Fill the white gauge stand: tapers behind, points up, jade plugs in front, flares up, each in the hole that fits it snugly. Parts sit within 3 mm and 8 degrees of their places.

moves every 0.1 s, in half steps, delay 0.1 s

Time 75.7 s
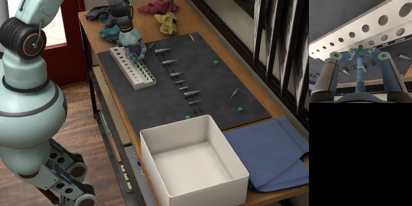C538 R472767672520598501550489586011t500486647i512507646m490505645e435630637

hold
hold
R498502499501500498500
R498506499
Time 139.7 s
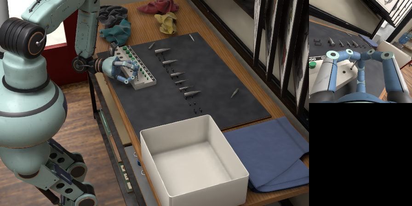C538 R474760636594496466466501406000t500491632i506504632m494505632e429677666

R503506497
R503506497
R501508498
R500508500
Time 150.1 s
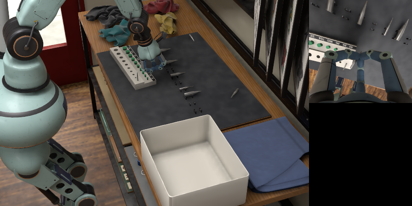C538 R488756636532594513517508402000t500489632i505502633m495503632e439618610

R445484495492516469500
R451486497492518467500
R456488500492518467500
R462492504492518467500
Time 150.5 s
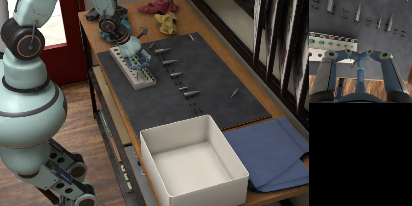C538 R479753635553585504506501400000t500489632i505502633m495503632e432615617

R467496506491518464500
R471498507491516464500
R476500506493516465500
R479502507495516465500
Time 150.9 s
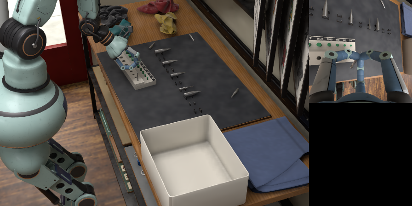C538 R473751636573568492493496400000t500489632i505502633m495503632e429622633

R481504507493516465500
R485506508494516463500
R490508508495514464500
R492510508495514464500
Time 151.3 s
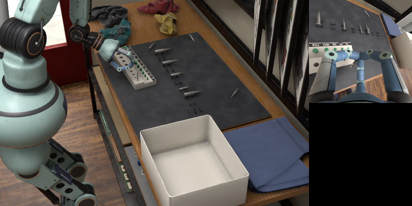C538 R470752637588543479479496402000t500489632i505502633m495503632e426636650

R495512509495514464500
R499514510495514464500
R501516511495514464500
R506518510495514465500
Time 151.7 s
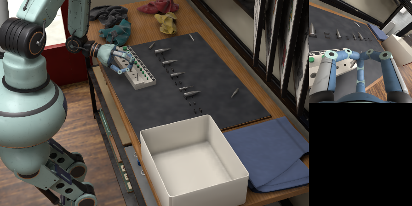C538 R470754639593521470469500405000t500489632i505502633m495503632e424655663

R511520511494516467500
R513520512495516472500
R508516508498510483500
R503510503
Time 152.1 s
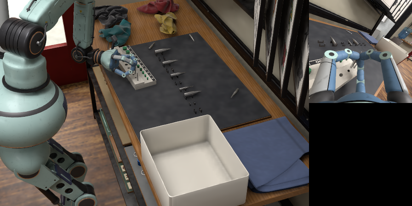C538 R472757641591501459459504409000t500489632i505502633m495503632e425670667

hold
R501502498
hold
hold
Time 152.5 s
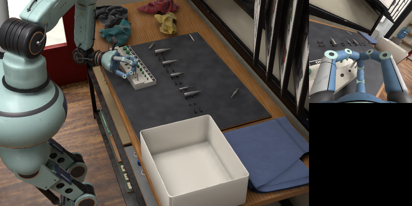C538 R473758640592501460460505409000t500489632i505502633m495503632e425671667

hold
R498502501498500499500
R495506503495500496500
R495510505493500494500
R495510505493500496500
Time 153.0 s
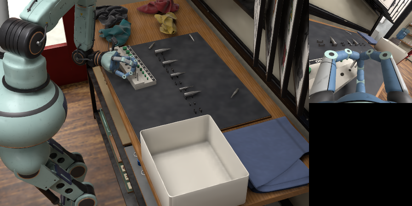C538 R472758641592498460460503409000t500489632i505502633m495503632e424674668

R496508501493500496500
R500508500
R502508499
R503506497
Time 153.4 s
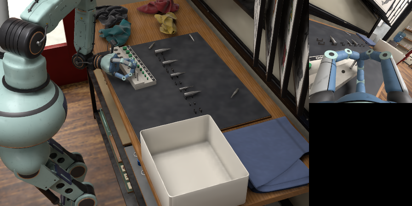C538 R471760641591495460460501408000t500489632i505502633m495503632e425677669

R503504497
R501506498
R500508500
hold
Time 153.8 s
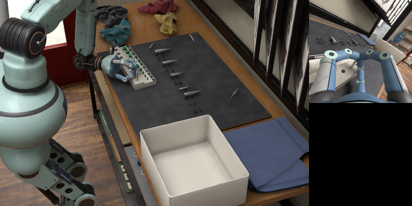C538 R472762641591495460460501408000t500489632i505502633m495503632e425679669

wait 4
Rt500510493i486492488m514492488
Rt500502499i496498498m504498498
Rt500498500i501501500m499501500
Rt500496500i503502500m497502500
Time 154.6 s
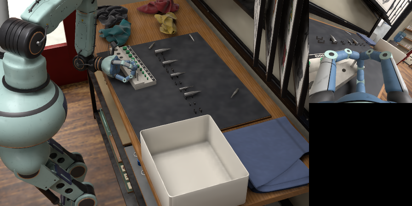C538 R472762641591495460460501408001t500488633i506502634m494503633e425679669

Rt500493500i507505499m493504499
Ri508506499m492505499
Rt500498500m494504500
hold
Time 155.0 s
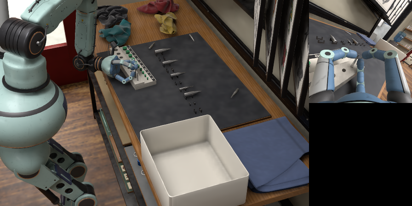C538 R472762641591495460460501408017t500482632i514508632m487508632e425679669

Rm498501501
R500498500m498501501
Rm497500501
R500496500m498500500
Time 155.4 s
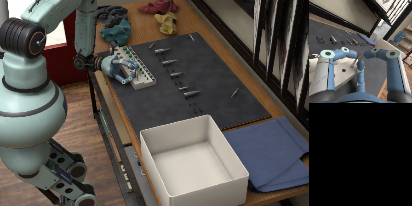C538 R472762641591495460460501408019t500482632i515509632m485509633e425679669

R500492500m499500500
R499488502
R496486501m501500500
R489484503501500502500
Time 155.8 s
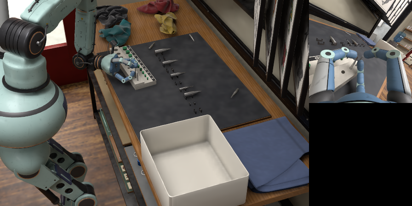C538 R471759641591495460460501408019t500482632i515509632m485509633e424676668

R482482503502498509500
R485480500502494517500
R494482492503492526500
R503484488504492532500
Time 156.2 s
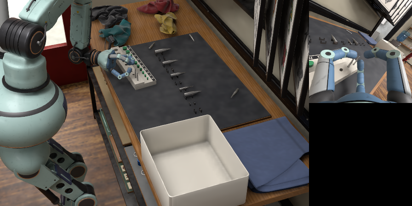C538 R469756641593507464464497407019t500482632i515509632m485509633e422665667

R508488488505492536500
R509490488504494538500
R513490489504494538500
R515490490506494539500
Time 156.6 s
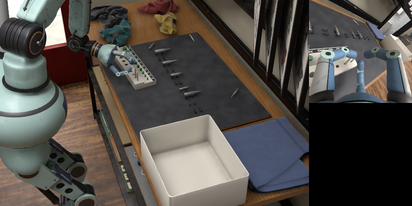C538 R471754638589534469471491405019t500482632i515509632m485509633e424647658

R518492488506494539500
R520494487506492537500
R524496488506490537500
R526496488506490537500
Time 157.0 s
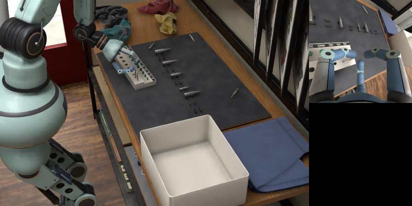C538 R475754636577559476480488403019t500482632i515509632m485509633e429630643

R528498489506488537500
R530500488509486536500
R534502489511486534500
R536502489514486533500
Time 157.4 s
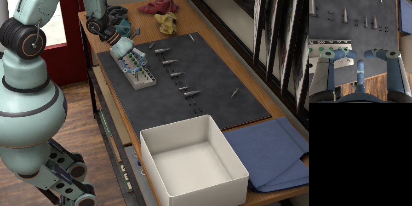C538 R482755634558581489494491401019t500482632i515509632m485509633e433620626

R539504488514484533500
R542506489514482533500
R544508489516482531500
R546512490517482528500
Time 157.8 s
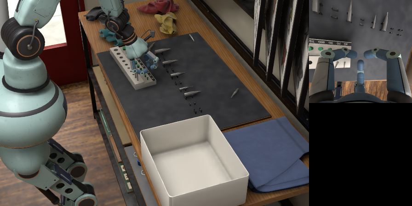C538 R491757632538592505508502400019t500482632i515509632m485509633e438618613

R549514488519480528500
R548514490520480526500
R554516494522480527500
R557518497517480528500
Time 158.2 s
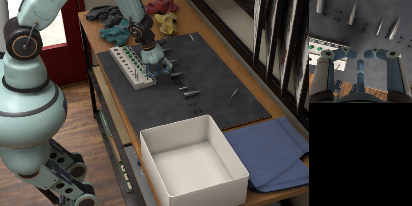C538 R500760630519596521520517403019t500482632i515509632m485509633e448623605

R559522497509480527500
R557524497497482526500
R552524500485484525500
R548522501476486520500
